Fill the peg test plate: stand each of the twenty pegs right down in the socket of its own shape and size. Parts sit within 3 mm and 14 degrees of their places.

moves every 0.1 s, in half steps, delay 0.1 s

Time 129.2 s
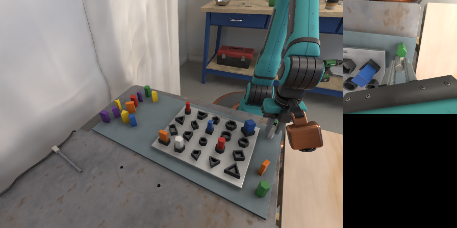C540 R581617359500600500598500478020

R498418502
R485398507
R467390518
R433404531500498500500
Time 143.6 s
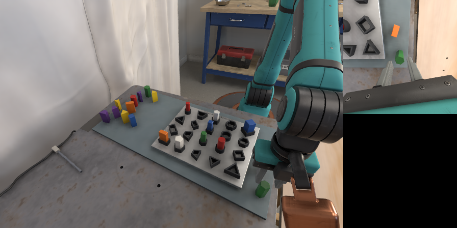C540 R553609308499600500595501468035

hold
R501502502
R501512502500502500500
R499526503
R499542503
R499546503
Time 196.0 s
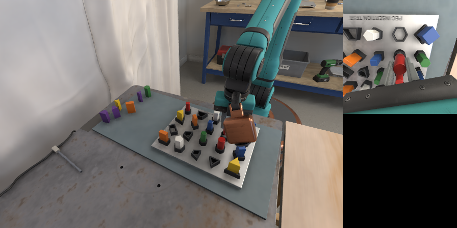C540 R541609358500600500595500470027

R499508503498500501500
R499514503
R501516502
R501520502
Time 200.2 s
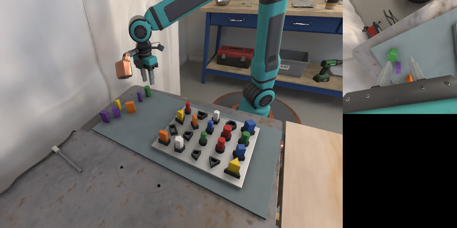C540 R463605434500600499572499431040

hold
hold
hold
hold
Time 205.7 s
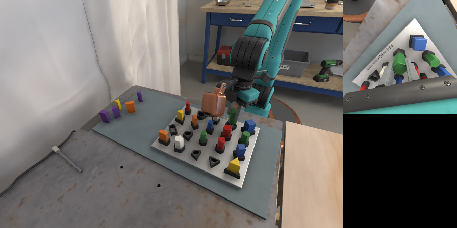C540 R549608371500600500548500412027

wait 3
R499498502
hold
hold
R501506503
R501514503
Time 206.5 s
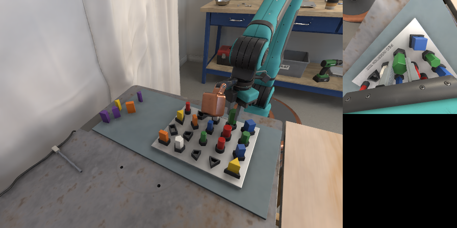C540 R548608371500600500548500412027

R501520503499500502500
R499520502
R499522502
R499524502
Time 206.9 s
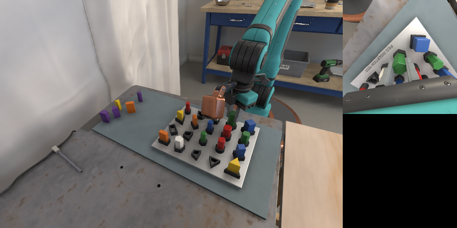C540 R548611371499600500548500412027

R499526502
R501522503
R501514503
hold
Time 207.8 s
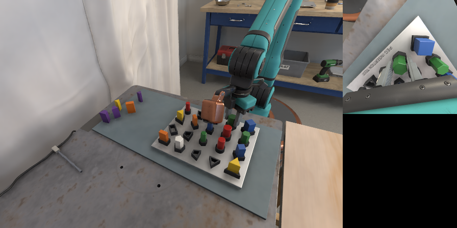C540 R548616371499600500548500412037

hold
R502488501
R502472501
R496450503
R488430505
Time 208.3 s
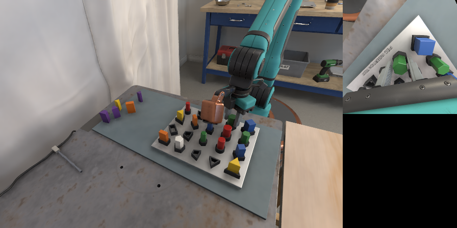C540 R548614371499600500548500412037

R462426511
R424432518
R390452526500498500500
R367470530
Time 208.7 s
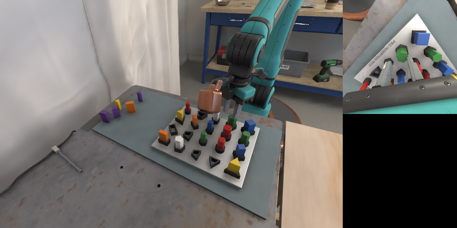C540 R542604373499600499548500412037

R358484534502498501494
R354492536502498501500
R352496536
R352498536
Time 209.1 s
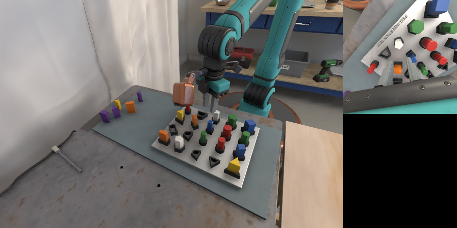C540 R521601377500600500549500413031

R351498536
R351498536502498501500
R351498536
R351500536
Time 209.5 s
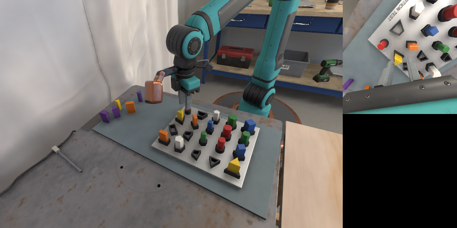C540 R499601382500600500549500413031

R352500534499498502500
R352498533499498502500
R352498533
R353498535502498501500
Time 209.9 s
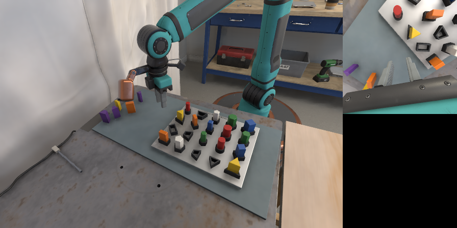C540 R477601387500600500550500413031

R353498535502498501500
R353498535
R353500534
R354504535501498503500
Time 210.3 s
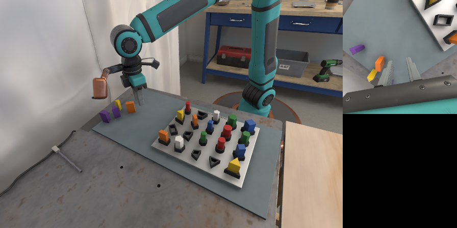C540 R455601392500600500551500414031

R365514532
R386526528
R413534521500498500500
R445536514
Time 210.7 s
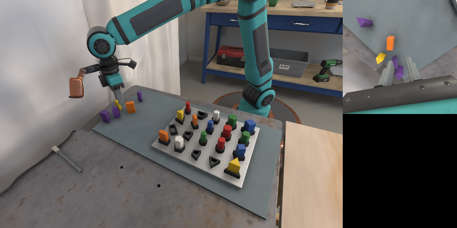C540 R435604397500600500552500414031

R470528508
hold
hold
R502500501
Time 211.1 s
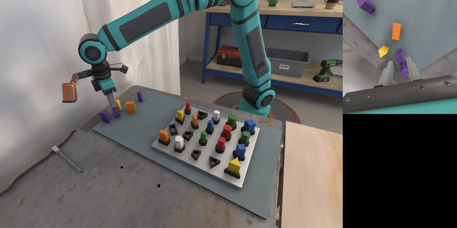C540 R429608398501600500552500415031

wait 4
R503496499
hold
hold
R505508499501500503500
R507520500
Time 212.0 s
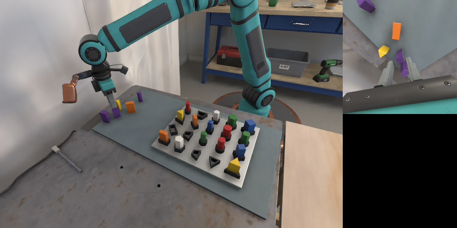C540 R429609398500600500552500415031

R507538500
R504548500
R502546501
R502538501
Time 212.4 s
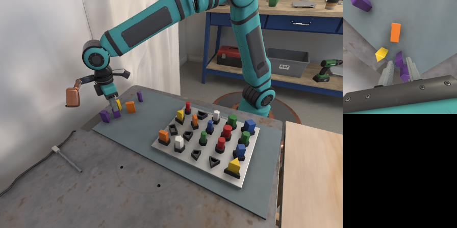C540 R430615398499600501552501415031

R502522501
hold
hold
R503498499500500500469
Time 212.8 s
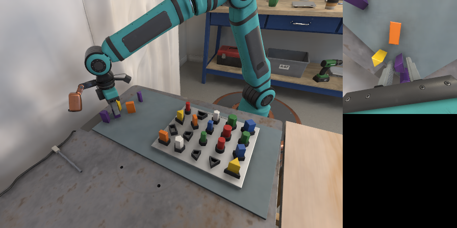C540 R430618398499600501552501415031

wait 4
R502498501
hold
hold
hold
R502482501
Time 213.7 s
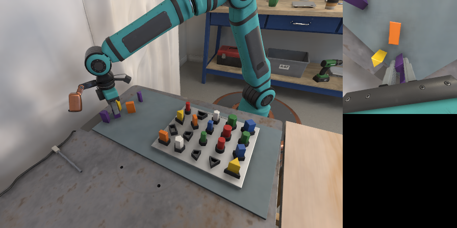C540 R430618398499600500552501415018

R502466501
R503438499
R505416499
R522396490
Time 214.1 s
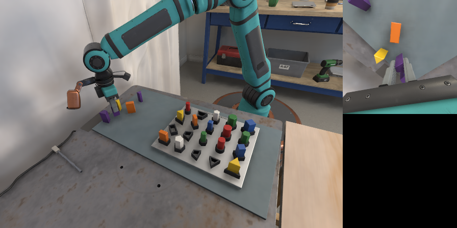C540 R430612398499600501552501415018

R545390480
R576404464500496500500
R602426452500492500500
R622454443500486500500
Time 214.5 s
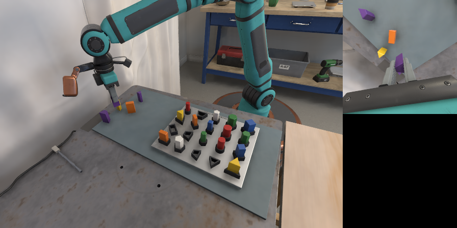C540 R438598394499600501553501415018

R631474438500480500500
R634490437498478499500
R635496435498476499500
R638498435498476499500
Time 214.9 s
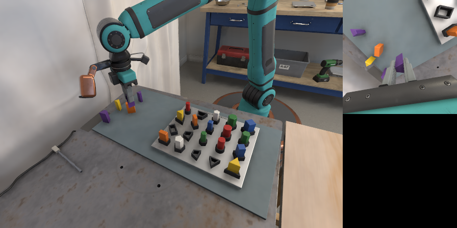C540 R457595384499600501562501421018

R638496435498476499500
R638496435498476499500
R637496434499476499500
R637498435499476499500
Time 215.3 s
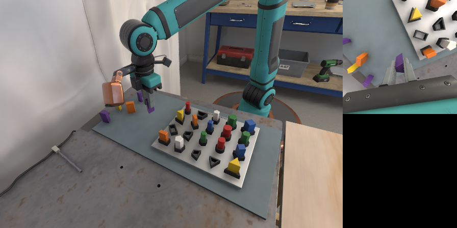C540 R477595375499600500571501430018

R638502435499476499500
R634514436499476499500
R626530441499476498500
R600550452499476498500
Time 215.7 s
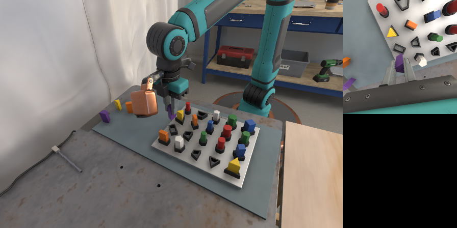C540 R497597365499600500579501439018

R573564467499478498500
R542562483499484498500
R521550491500490500500
R508532497
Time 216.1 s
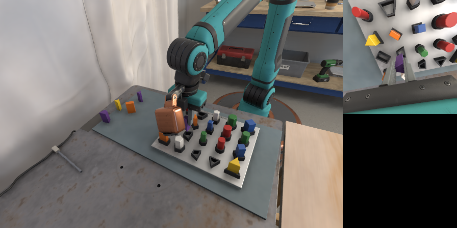C540 R506606361500600500585500447018

R504514500500498500500
hold
hold
hold
hold
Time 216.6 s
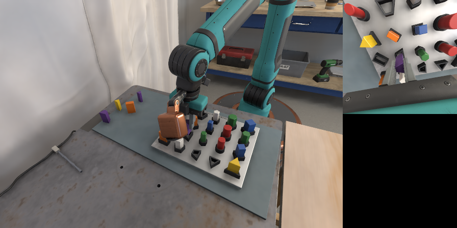C540 R506608361500600500585500448018

hold
R498498501
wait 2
R500506500
R500512500
R500518500
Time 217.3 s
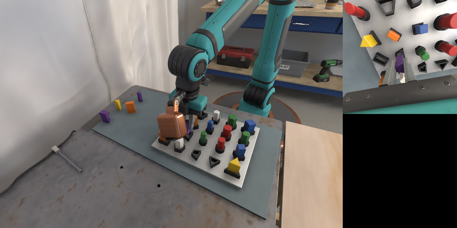C540 R506608361500600500585500448018

R501520502
R501522502
R501524502
R500528500
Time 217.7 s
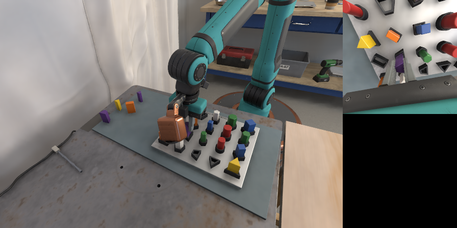C540 R506611361500600500585500448018

R500524500
hold
hold
R500502500498500501500
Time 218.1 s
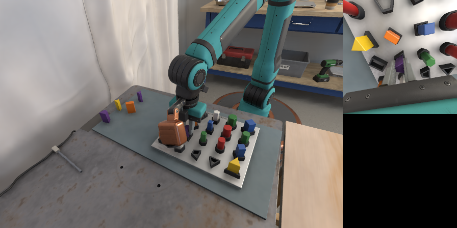C540 R506615361500600500585500448018

hold
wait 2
R500504500498500501515
R500504500498500501510
R501500502
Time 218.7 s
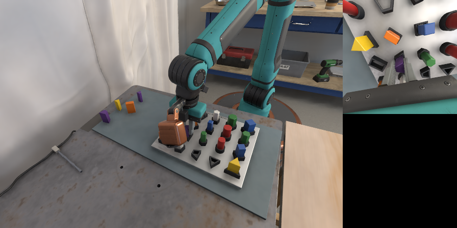C540 R506615361500600500585500448033

hold
R502486503
R501472502
R496452505
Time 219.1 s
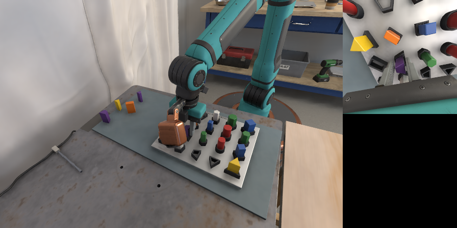C540 R506615361500600499585500448028

R487432510
R466426525500502500500
R434432545500508500500
R404450565500514500500
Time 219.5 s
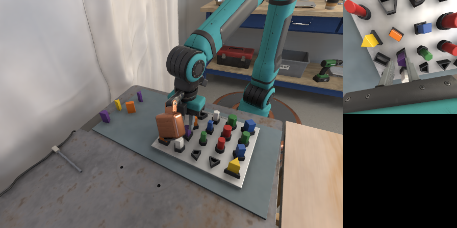C540 R503606362500600499585500448028

R383470577500520500500
R375486583501524502503
R371492585503528501500
R372496585503528500500
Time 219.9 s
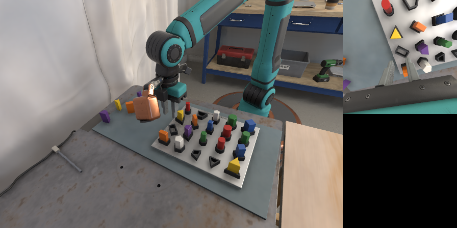C540 R486602373500600499580499440031

R371496585501530502500
R371498586501530502500
R372498585501530501500
R371498586501528501500
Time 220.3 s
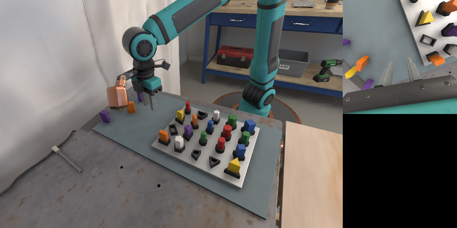C540 R467601385500600499570499428031

R371498585501528501500
R371500584502528501500
R371504584502530501500
R380514577502530501500
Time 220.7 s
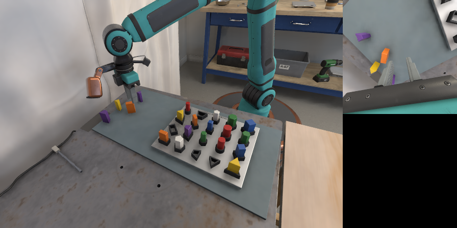C540 R448601398500600499558499419031

R397524568501530503500
R423534551501528503500
R451536534501524503500
R475528518502518501500
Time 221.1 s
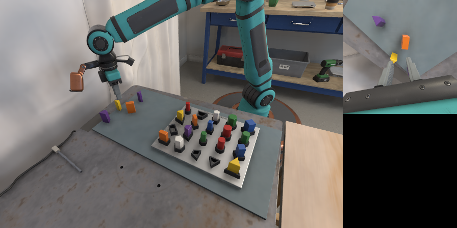C540 R432605408500600499545500411031

R489518508
hold
hold
hold
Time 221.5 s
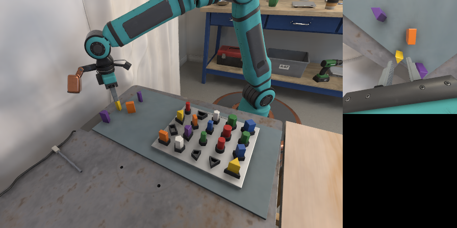C540 R430608409500600500540500408031

hold
R504508500
R504522500
R504540500498500499500
R503550499
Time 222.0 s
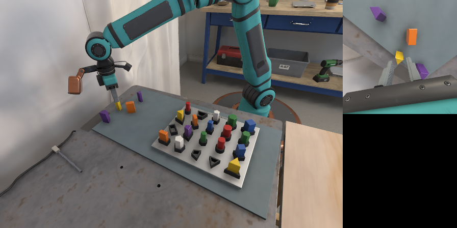C540 R430611409500600500540500408031

R502548501
R502538501
R502522501
hold
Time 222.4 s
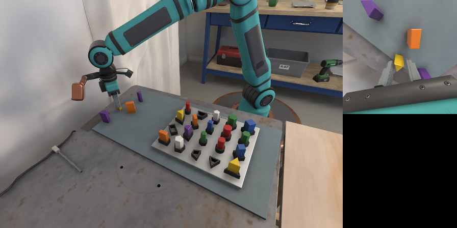C540 R430618409500600499540499408031

hold
R504498500499500502469
hold
hold
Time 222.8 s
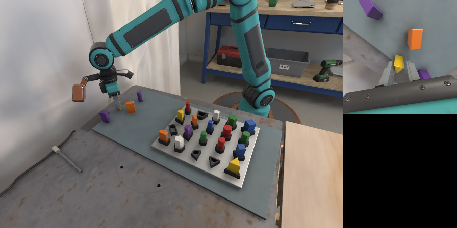C540 R430618409500600499540499408018

R502498501
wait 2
R502482501
R502466501
R502436501
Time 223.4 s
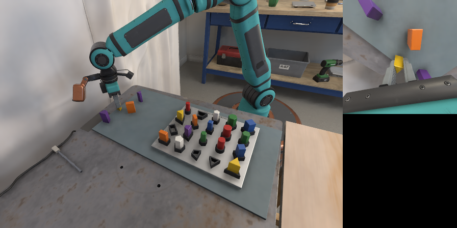C540 R430618409500600499540499408018

R505414498
R521394483500494500500
R543388466500488500500
R571404444502478501500
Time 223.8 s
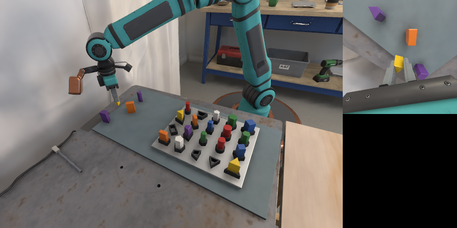C540 R431606408500600499541499409018

R593428426502470501500
R608458413501466498500
R618478405501464498500
R620490402499464497500
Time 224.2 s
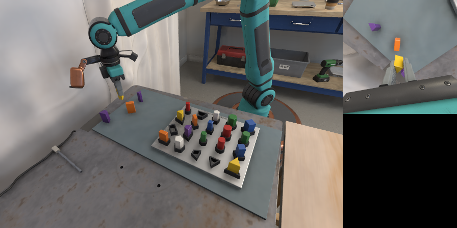C540 R444596398499600500553500416018

R622496404498462499500
R621496403498462499500
R622496403498462499500
R622496400500462500500
